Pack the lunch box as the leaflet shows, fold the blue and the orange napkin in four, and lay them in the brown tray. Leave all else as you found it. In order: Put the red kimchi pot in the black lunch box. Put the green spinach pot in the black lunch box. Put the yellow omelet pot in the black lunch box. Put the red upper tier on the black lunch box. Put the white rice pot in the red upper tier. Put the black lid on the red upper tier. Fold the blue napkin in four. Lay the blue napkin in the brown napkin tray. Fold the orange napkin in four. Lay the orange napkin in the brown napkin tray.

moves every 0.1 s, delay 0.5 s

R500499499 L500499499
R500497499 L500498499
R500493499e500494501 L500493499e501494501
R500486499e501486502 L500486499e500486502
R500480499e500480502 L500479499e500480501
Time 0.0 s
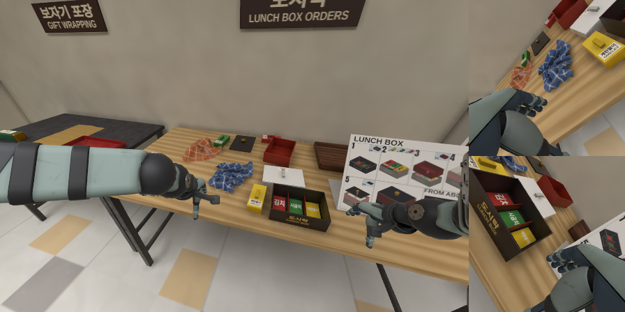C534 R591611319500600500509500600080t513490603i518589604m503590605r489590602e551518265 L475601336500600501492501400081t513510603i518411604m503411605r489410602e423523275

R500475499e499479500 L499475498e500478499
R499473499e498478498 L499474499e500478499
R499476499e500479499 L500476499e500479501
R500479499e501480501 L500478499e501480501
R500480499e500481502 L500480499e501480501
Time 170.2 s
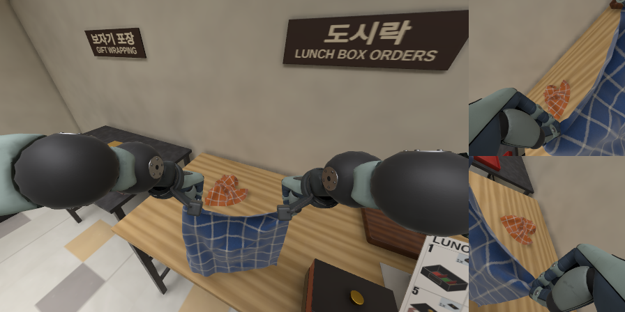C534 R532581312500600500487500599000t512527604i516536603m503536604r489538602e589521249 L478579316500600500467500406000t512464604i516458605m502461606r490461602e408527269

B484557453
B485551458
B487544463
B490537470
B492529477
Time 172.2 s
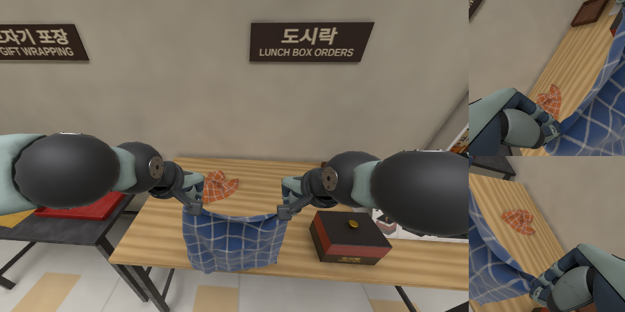C534 R532581312500600500487500599000t512527604i516536603m503535604r489538602e590521249 L478579316500600500467500406000t512464604i516458605m502461606r490461602e409527268

R501546497 L499546497
R501547496 L499546496
R501547496 L498547496
R501547496 L498547496
R501547497 L499547497e508521527
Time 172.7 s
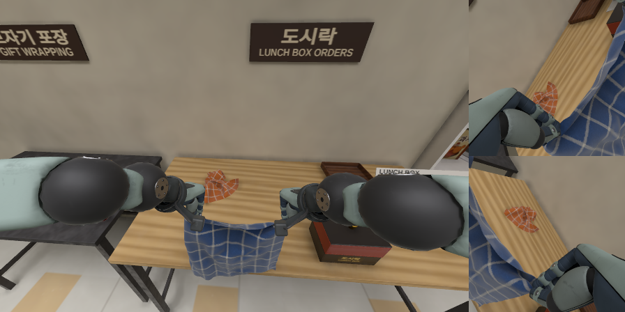C534 R532594312500600500487500599000t512527604i516536603m503535604r489538602e591526257 L478593316500600500467500406000t512464604i516458605m502461606r490461602e408531273

R501546499 L499546499e509525528
R501542506501500501500 L499542506501500500500e506527525
R502536514503500501500 L500536515503500499500e502529520
R503528526504500501500 L501528525504500499500e496530515
R503522535506500501500 L502522534505500498500
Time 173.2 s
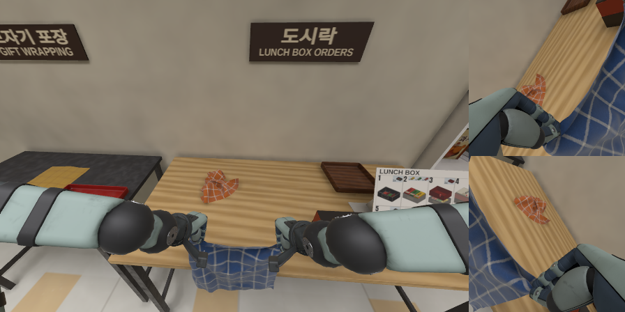C534 R533620310500600500487500599000t512527604i516536603m503535604r489538602e588533271 L477619314500600500467500406000t512464604i516458605m502461606r490461602e411539285

R503519540507500501500 L502520540506500498500
R503518542507500501500 L501518542507500498500
R503517543507500501500 L502518542507500498500
R503516543507500501500 L502517543507500497500
R503514543508500501500 L503514544508500497500
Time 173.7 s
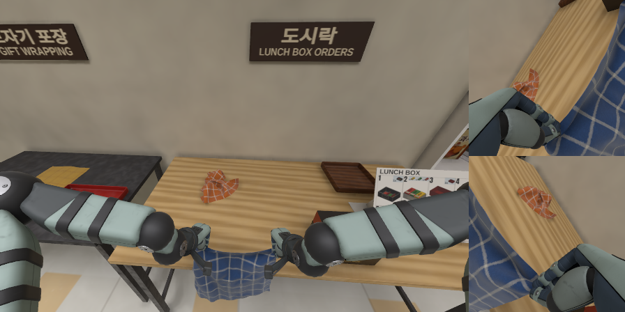C534 R534638321499600506487494599000t512527604i516536603m503535604r489538602e588548282 L478637325502600505467505406000t512464604i516458605m502461606r490461602e412554294

R503511543510500502500 L502511544510500497500e503523507
R502509544511499502500 L503508544511500496500e505522507
R502507545511499502500 L503507545511500496500e509520508
R502506545512500502500 L503506545511501496500e513518509
R502506545512500502500 L503506545511501496500e517521511
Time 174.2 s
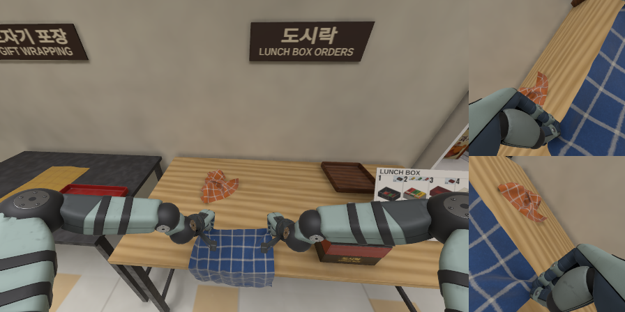C534 R536648345498598518487482598000t512527604i516536603m503535604r489538602e589560288 L479647349506598517468518407000t512464604i516458605m502461606r490461602e411567298

R502506545512500502500 L504506546512500496500e519524510
R502506545512499503500 L504506545511500496500
R502506544511499503500 L504506544511501496500
R501506541511500502500 L504506542511501496500
R500504533509500502500 L503504534509500496500
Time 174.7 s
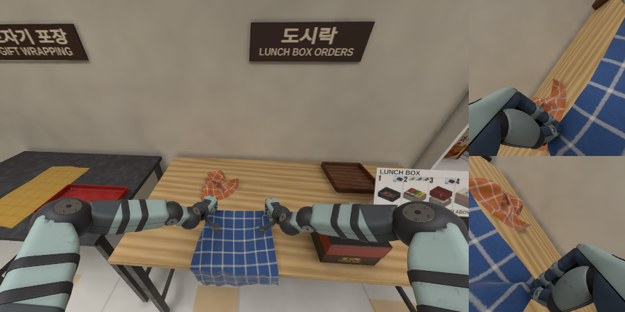C534 R538653370496593537488463592000t512527604i516536603m503535604r489538602e585572293 L481651374512593535469537412000t512464604i516458605m502461606r490461602e417577302

R500503523506500502500 L502502524507500497500
R500500511504500501500 L502499511
L502498502
L501497499
hold
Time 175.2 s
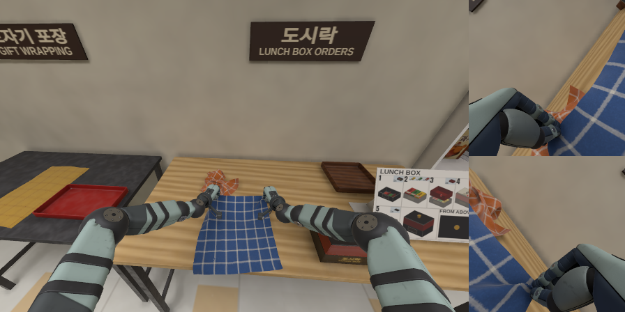C534 R540657393493584554489446583000t512528604i516536603m503535604r489538602e573587297 L483656398518584551473554421000t512464604i516458605m502461606r490461602e430591306

hold
hold
R501497495497499499500i500496498r500501500 L502502499497500501500
R502495491493499499500t503502500i501503501m500505501r499508501 L504506499494500502500
R505493487489499498500t502490502i501520504m499520503r499519502 L506510499490500504500
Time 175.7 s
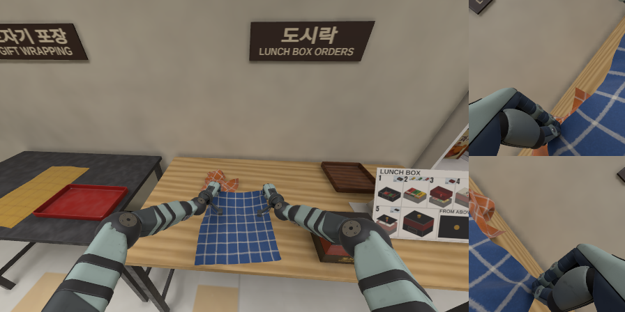C534 R540657397492582557489443581000t511531603i516534603m503535604r489538602e571590298 L483656401519582554473557423000t512464604i516458605m502461606r490461602e433593306

R505492483486499498500t502481502i501531503m500530502r499526500 L507514499487501505500
R505491482485499498500t501481501i501527501m500526501r501523500 L507514500486501505500
R505491482485498497500i500517499m501514498r501513498 L507515500486500505500
R504493485488498497500m501506499r501506499e505487497 L506512499488499504500
R503495489491499498500m501502499 L504508498491500503500
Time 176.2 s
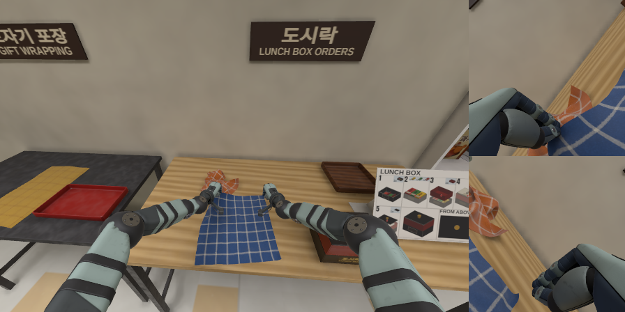C534 R541656394493587549487451586000t511529603i517540605m502542606r488546603e574584297 L485659401516587547471549418000t512464604i516458605m502461606r490461602e436593307

R502497493 L502503498
R500497497
hold
R499499499500500500500 L499498497500500500500
hold
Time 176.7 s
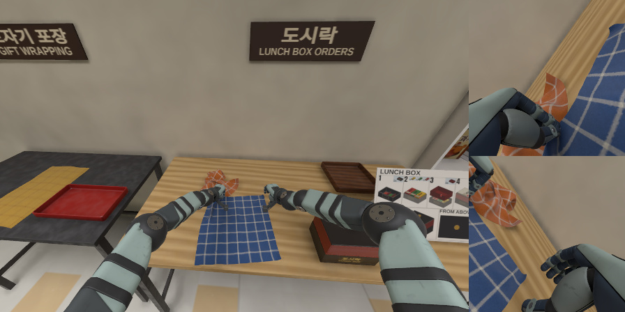C534 R543653385496596527484473595045t512511604i517568606m503567606r489568602e577574296 L488667402509596526468527409000t512464604i516458605m502461606r490461602e450597307

Lt502490496i501507497m501501498r499497501
Lt501505500i501491502m500487501r499487502
Lt501521501i501480502m499474502r499472502
Lt500526501i500476500m500475501r500478500
Lm501485498r501486498
Li500490498m502492497r501493498
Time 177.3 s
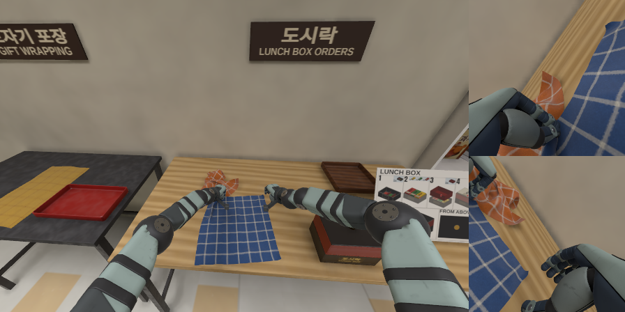C534 R543652385496597526484474595045t512510604i517568605m504568605r489568602e577574295 L488667402509597524467526409000t512464604i516458605m502461606r490461602e451598307

Lr501495499
Lm500497500
hold
hold
R500499495499500500500 L499494497
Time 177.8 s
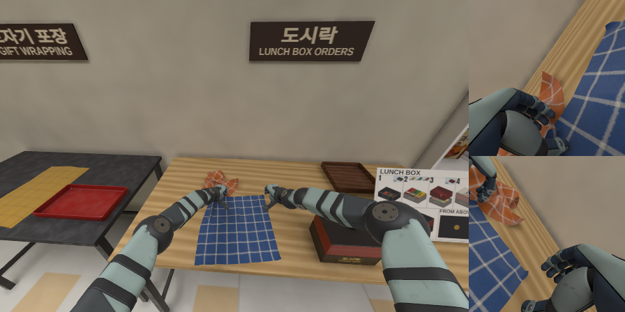C534 R543652385496597526484474595045t512510604i517568605m504568605r489568602e577574295 L488667402509597524467526409040t512487605i518435606m503435606r489436603e451598307

R501499490497499499500 L499488497
R501500484494499499500 L499481497
R502501479491498498500 L498475496500499500500
R502500476490498498500 L495475490498498500500
R503500474490498498500 L490480481496497501500
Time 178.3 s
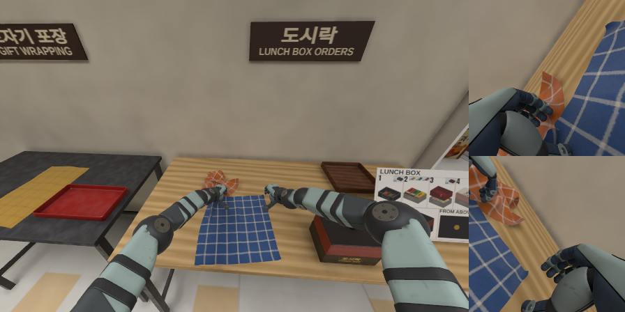C534 R543653384496597525484475595045t512510604i517568605m504568605r489568602e578573295 L488666401509597524467526409045t512490605i518432605m503431605r490432602e451597307

R502500476490498498500 L484486470495496501500e467476498
R502501479491498498500 L479492460493494501500e463479495
R501501485494499498500 L476496455492493502500e466480492
R500500491497499499500 L476498454491493502500e470484491
R500499496 L476498454491493502500
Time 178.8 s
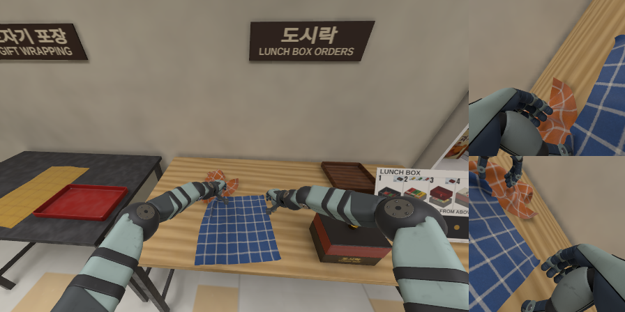C534 R544653373498599510480490597045t512510604i517568605m504568605r489568602e580567293 L486656398507597522470523408045t512490605i518432605m503431605r490432602e441584308

R501499499499500500500 L477498455491493502500
L480499461492494502500
L484500470493496501500
L490500481496497501500
hold
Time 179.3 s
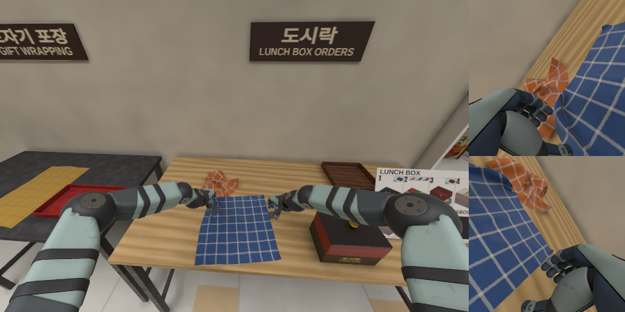C534 R545654366500600500477500597045t512510604i517568605m504568605r489568602e581565293 L473654375503600509481510402045t512490605i518432605m503431605r490432602e422573304

hold
L500499499499500500500
hold
R499501499 L501501500
R496509501500501501500 L502509504500501499500
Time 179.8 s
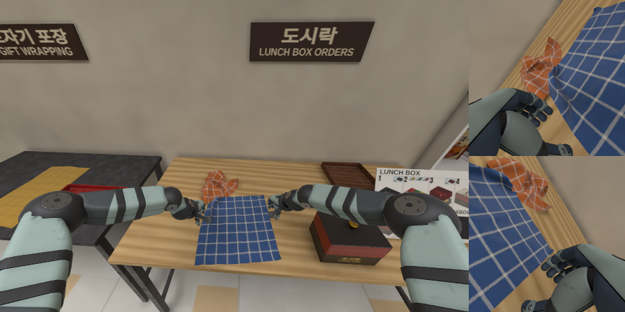C534 R545654367500600499478501597045t512510604i517568605m504568605r489568602e581565293 L466653362500600501488501401045t512490605i518432605m503431605r490432602e415569301

R493519503500501502500 L504519508500502498500
R491529506500501503500 L505527512500502497500
R492533506500502503500 L505531512499502497500
R494529503 L504528507500501497500e508524506
R497522500 L502521502e504520503
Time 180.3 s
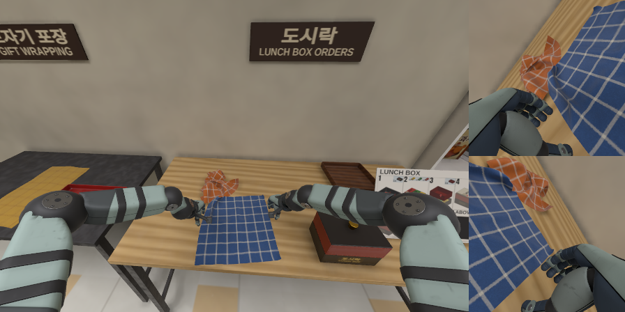C534 R544656367499600499478501598045t512510604i517568605m504568605r489568602e580566294 L466655363501600500487500401045t512490605i518432605m503431605r490432602e416571301

R500514498501500501500 L500514499
R500508498 L500508498500500500500
R501504498 L500505497
Rm500501500
hold
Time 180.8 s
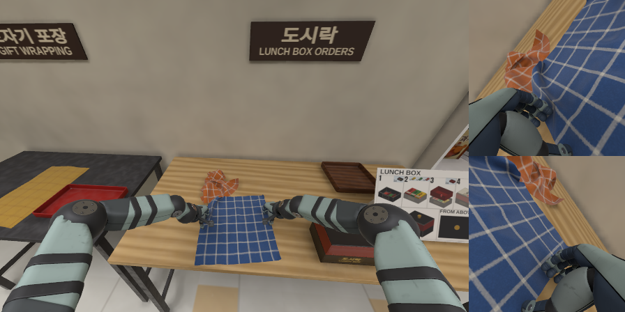C534 R541671369496600499480500598045t512510604i517568605m504568605r489568602e575578296 L469669367505600499485499401045t512490605i518432605m503431605r490432602e419581303

Lm501501501
Rt500503501i500498500m500499501r500498500 Lt501497500i500502500r500502500
Rt500506501i500495500m500496501r500495500 Lt500494500i500505500m500504501r500505500
Rm500495500 Lt500495500m500504501
Rt500505500i500495500m500495500r500495500 Lt500495500i500505500m500504501r500505500
Rt500505500i500495500m500495500r500495500 Lt500496499i500505500m500504500r500505500
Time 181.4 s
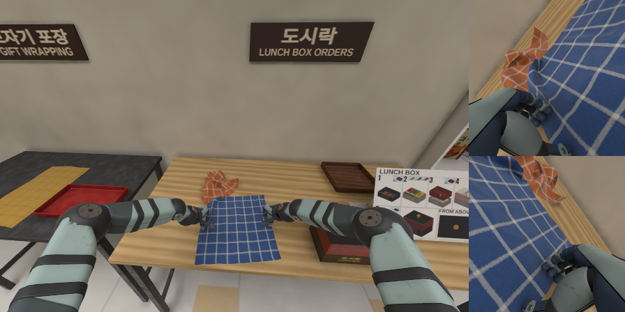C534 R541672370495600500480499598045t512510604i517568605m504568605r489568602e575580298 L469671368505600500485501401045t512490605i518433605m503432605r490432602e420582305

Ri500494500m500495500r500495500 Lt500495499m500505500r500505500
Rt500505500i500494500m500495500r500495500 Lt500496500i500504500r500505500
Rt500506500i500494500m500495500r500495500 Lt500496500i500504500m500504501r500505500
Rt500507499i500494500m500495500r500495500 Li500504500m500503501r500505500
Ri500494500m500495500r500495500 Lt500496500i500504500m500504501r500505500
Rt500507500i500494500m500495500r500495500 Lt500496500i500504500m500504501r500505500
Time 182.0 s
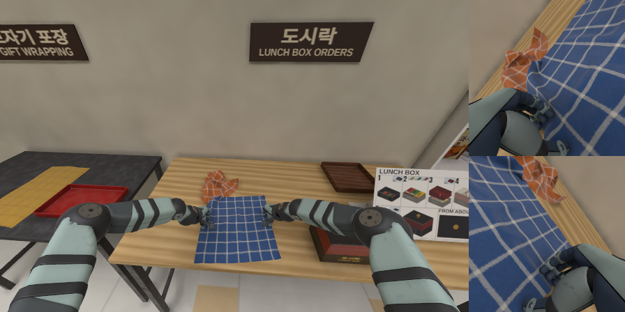C534 R541672370495600500480499598036t512512605i517560606m504561605r489560602e575580298 L469671368505600500485501401033t512484604i518440605m503437604r490440602e420582305

Rt500506500i500494500m500495500r500495500 Lt500496500i500504500m500504501r500505500
Rt500506500i500493500m500495500r500494500 Lt500496500i500505500m500504501r500505500
Rt500508500i500493500m500495500r500494500 Lt500495500i500505500m500504500r500505500
Rt500508500i500493499m500495500r500494500 Li500505500m500504500r500506500
Rt500508499i500493498m500495500r500494500 Lt500495500i500505500m500504501r500506500
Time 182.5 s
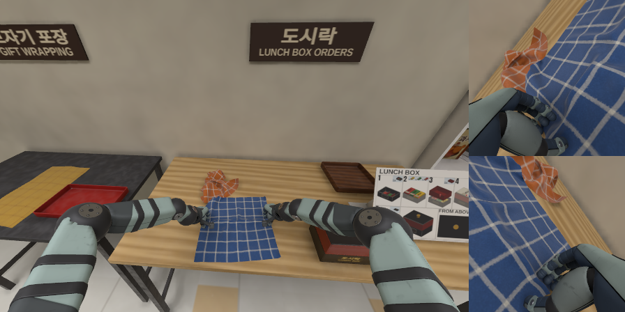C534 R541672370495600500480499598023t512517605i517551606m504553605r489553602e575580298 L469671368506600500485500401023t512480604i518446605m503443605r490447602e420582305

Rt500509499i500494498m500495500r500494500 Lt500495500i500505500m500504501r500506500
Rt500508499m500495500r500494500 Lt500494500i500506500m500504501r500506500
Rm500495500 Lt500494499i500506499m500504500
Rt500501500m500495500 Lt500493499i500506498m500505500
Rt501506498m500499499 Li500505498m500504500
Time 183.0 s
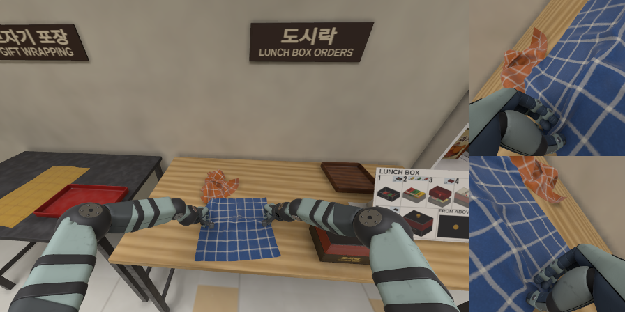C534 R541672370495600500480499598008t512523605i518541605m504546605r489544603e575580298 L469671368506600499485500401012t512475605i518452606m504449605r490456603e420582305

Rt501512497i499495498m500498499 Lt500499500m500504501
Rt502518495i499492497m500497498 Lm500504501
Rt502517495 Lm500504500
Lm500504500
Rt502517494i498491496m500495498 Lt500496499i499500500m499500500
